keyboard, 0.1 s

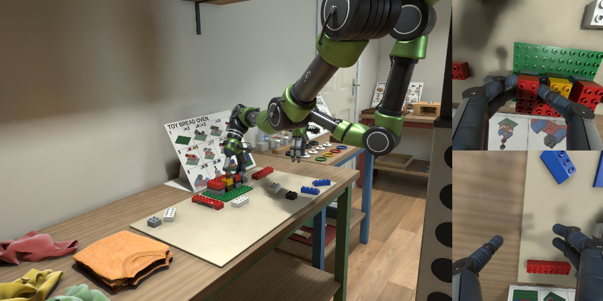R 292 416 1420, 0 100 -1, -48 -1 -88, 74, tips 0 -46 146, 12 45 147, -12 45 147. L 16 451 1307, 3 100 3, -66 4 -75, 26, tips 0 21 144, 12 -22 147, -12 -22 146. Base. Camera 1317, -1 26 97, 100 4 0

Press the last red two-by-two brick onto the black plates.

L> r1 x14 thumb 0 6 2 index 0 -6 2 middle 0 -6 2
